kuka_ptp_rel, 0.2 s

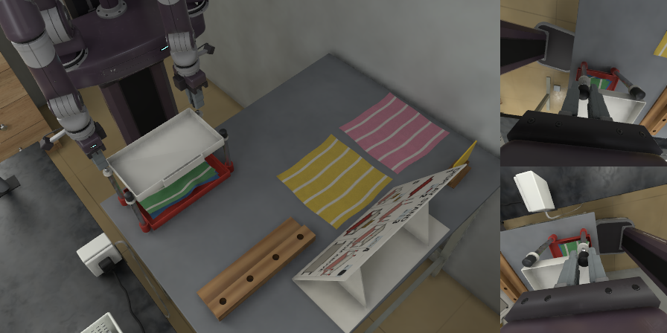R joints 13 13 45 119 1 3 -111, 296 -244 211, 0 0 -100, -99 -11 0, 21. L joints -30 19 35 128 1 -2 -54, 256 77 213, 0 0 -100, 99 13 0, 20. Torso joints 851. Base. Camera 1164 -240 1122, -54 28 -80, 54 84 -8

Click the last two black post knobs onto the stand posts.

R: PTP_REL {A1 -0.08, A2 1.39, A3 0.58, A4 -0.83, A5 0.29, A6 -1.12, A7 -0.21}
R: GRIP(0.0)
L: PTP_REL {A1 0.01, A2 2.32, A3 -0.45, A4 -0.29, A5 -0.05, A6 -1.57, A7 0.03}
L: GRIP(0.4)
SET_torso({t1 -1.2})
